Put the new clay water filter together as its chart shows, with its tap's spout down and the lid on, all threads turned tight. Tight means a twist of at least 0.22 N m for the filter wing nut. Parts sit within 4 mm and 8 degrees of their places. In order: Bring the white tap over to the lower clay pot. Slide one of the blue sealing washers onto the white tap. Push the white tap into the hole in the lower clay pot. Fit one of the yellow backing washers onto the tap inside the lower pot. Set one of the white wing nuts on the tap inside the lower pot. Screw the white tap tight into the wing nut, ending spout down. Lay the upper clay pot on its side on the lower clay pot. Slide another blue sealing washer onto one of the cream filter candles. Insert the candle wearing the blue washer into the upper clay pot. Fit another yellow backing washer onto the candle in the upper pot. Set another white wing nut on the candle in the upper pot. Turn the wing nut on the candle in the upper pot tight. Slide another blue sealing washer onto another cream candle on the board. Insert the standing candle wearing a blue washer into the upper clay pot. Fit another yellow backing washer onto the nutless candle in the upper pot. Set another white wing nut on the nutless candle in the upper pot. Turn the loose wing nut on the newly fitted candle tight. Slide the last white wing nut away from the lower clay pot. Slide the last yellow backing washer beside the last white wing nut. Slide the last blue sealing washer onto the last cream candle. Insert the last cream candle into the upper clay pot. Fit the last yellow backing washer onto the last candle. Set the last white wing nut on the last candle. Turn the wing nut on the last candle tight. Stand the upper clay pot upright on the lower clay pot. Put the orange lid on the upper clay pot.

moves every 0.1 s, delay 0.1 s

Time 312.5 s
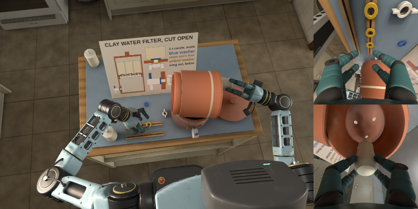C571 R572713342406482530501413450035t519475631i519525631m481525631r481476631e621731249 L485759315552586497498504600031t519524631i519476631m481476631r481524631e422698250

L495511501
L499503500502502501500
L500500500
hold
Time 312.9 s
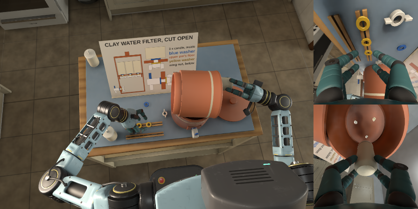C571 R572713342406482530501413450035t519475631i519525631m481525631r481476631e621731249 L483763316551586498505500600031t519524631i519476631m481476631r481524631e423699250

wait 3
R501499499 L501499499
hold
hold
R499499498502500500500 L501503499
R496498498504500500500 L500508499
R491497497507499500500 L500515499
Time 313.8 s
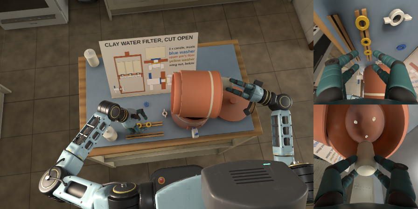C571 R572713342406482530501414450035t519475631i519525631m481525631r481476631e621731249 L484763316550586498505499600031t519524631i519476631m481476631r481524631e423699250

R486497497509499500500 L499520500
R482497497508499500500 L500520500499500501500
R478498498 L500517499
R475498498503500501500 L500510499
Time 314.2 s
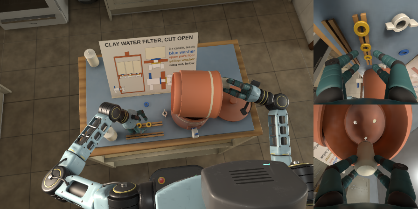C571 R568712341406480527501418443035t519475631i519525631m481525631r481476631e619732250 L483768316550586497505500600031t519524631i519476631m481476631r481524631e424702250

R475498499
R479498499e494501502
R484498499
hold
